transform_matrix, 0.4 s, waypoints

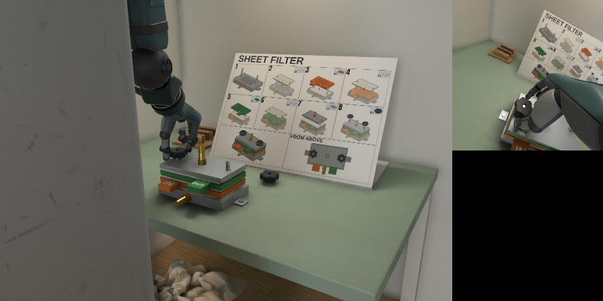R 312 -455 87, 28 3 -96, 9 -100 -1, 31, tips 13 15 124, 16 80 125, 6 43 69. Base. Camera -379 14 361, 71 -63 -32, -67 -75 -2
matrix: 0.956 0.092 0.280 0.312 0.087 -0.996 0.032 -0.455 0.281 -0.006 -0.960 0.087; gripper: 0.031; thumb: 0.013 0.015 0.124; index: 0.016 0.080 0.125; middle: 0.006 0.043 0.069
base: 0.000 0.000 0.000

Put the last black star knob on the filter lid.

matrix: 0.955 0.092 0.280 0.312 0.087 -0.996 0.031 -0.455 0.282 -0.005 -0.959 0.101; gripper: 0.030; thumb: 0.015 0.015 0.124; index: 0.016 0.078 0.125; middle: 0.006 0.043 0.074
base: 0.000 0.000 -0.001
